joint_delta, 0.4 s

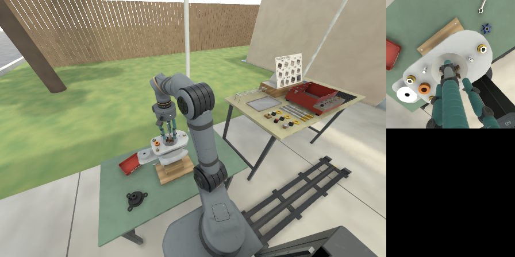R joints 15 -25 13 94 -25 87 -22, 540 15 345, 1 0 -100, 11 -99 0, 50. Torso joints 642. Base. Camera 15 131 863, 66 -34 -67, -45 -89 0

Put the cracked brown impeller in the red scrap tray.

R519474506507507483358500 B500500500
